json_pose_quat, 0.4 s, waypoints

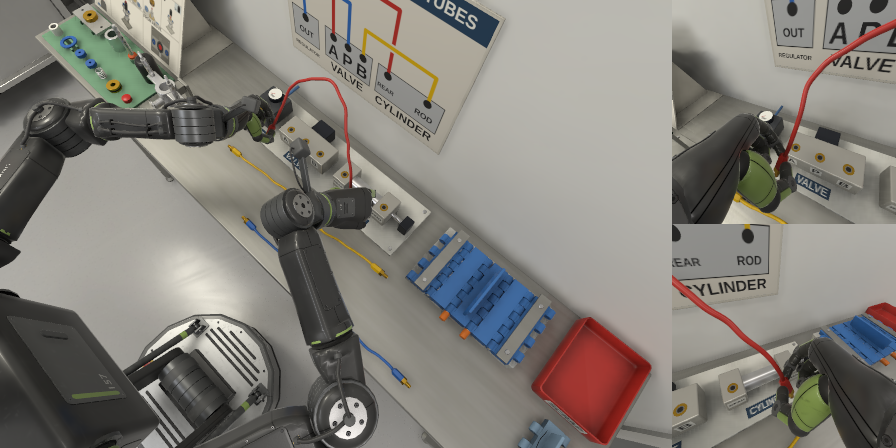R 628 -94 116, 36 34 -87, 70 -72 0, 1, tips 18 35 106, 20 57 108, 6 45 63, -10 43 56, -22 42 51. L 633 140 111, 34 -35 -87, -71 -71 0, 1, tips 18 -34 106, 18 -57 108, 6 -45 63, -10 -43 56, -22 -42 51. Base. Camera 363 -298 789, 28 25 -93, 69 -73 1
{"right": {"position": [0.628, -0.094, 0.116], "rotation": [0.093, -0.896, -0.363, -0.237], "gripper": 0.001, "thumb": [0.018, 0.035, 0.106], "index": [0.020, 0.057, 0.108], "middle": [0.006, 0.045, 0.063], "ring": [-0.010, 0.043, 0.056], "little": [-0.022, 0.042, 0.051]}, "left": {"position": [0.633, 0.140, 0.111], "rotation": [0.098, 0.894, -0.371, 0.233], "gripper": 0.001, "thumb": [0.018, -0.034, 0.106], "index": [0.018, -0.057, 0.108], "middle": [0.006, -0.045, 0.063], "ring": [-0.010, -0.043, 0.056], "little": [-0.022, -0.042, 0.051]}, "base": [0.000, 0.000, 0.000]}

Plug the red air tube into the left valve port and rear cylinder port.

{"right": {"position": [0.661, -0.028, 0.106], "rotation": [0.110, -0.880, -0.289, -0.360], "gripper": 0.000, "thumb": [0.019, 0.046, 0.101], "index": [0.021, 0.046, 0.102], "middle": [0.006, 0.044, 0.063]}, "left": {"position": [0.662, 0.148, 0.101], "rotation": [0.116, 0.882, -0.292, 0.350], "gripper": 0.000, "thumb": [0.019, -0.045, 0.101], "index": [0.021, -0.046, 0.102], "little": [-0.022, -0.042, 0.052]}}
